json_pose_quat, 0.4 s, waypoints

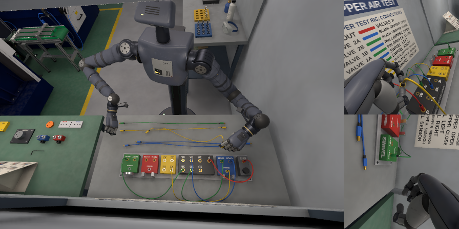R 510 -272 155, 60 -48 -64, 62 78 0, 10, tips 18 29 107, 17 66 108, 6 43 74, -10 40 66, -21 39 60. L 429 428 252, 27 -42 -87, -81 39 -44, 2, tips 18 -34 106, 23 -56 108, 6 -45 63, -10 -43 55, -22 -42 50. Base. Camera 730 314 1053, -44 -22 -87, -31 95 -8
{"right": {"position": [0.510, -0.272, 0.155], "rotation": [0.399, 0.300, 0.855, -0.140], "gripper": 0.010, "thumb": [0.018, 0.029, 0.107], "index": [0.017, 0.066, 0.108], "middle": [0.006, 0.043, 0.074], "ring": [-0.010, 0.040, 0.066], "little": [-0.021, 0.039, 0.060]}, "left": {"position": [0.429, 0.428, 0.252], "rotation": [0.007, -0.490, 0.832, -0.259], "gripper": 0.002, "thumb": [0.018, -0.034, 0.106], "index": [0.023, -0.056, 0.108], "middle": [0.006, -0.045, 0.063], "ring": [-0.010, -0.043, 0.055], "little": [-0.022, -0.042, 0.050]}, "base": [0.000, 0.000, 0.000]}

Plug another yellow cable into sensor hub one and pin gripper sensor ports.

{"right": {"position": [0.510, -0.272, 0.156], "rotation": [0.398, 0.304, 0.854, -0.138], "gripper": 0.011, "thumb": [0.018, 0.029, 0.106], "index": [0.018, 0.066, 0.108], "ring": [-0.010, 0.040, 0.064], "little": [-0.021, 0.039, 0.059]}, "left": {"rotation": [0.007, -0.490, 0.833, -0.258], "gripper": 0.001, "thumb": [0.019, -0.042, 0.102], "index": [0.020, -0.048, 0.103], "middle": [0.007, -0.045, 0.063], "little": [-0.022, -0.042, 0.051]}, "base": [0.000, 0.000, -0.001]}
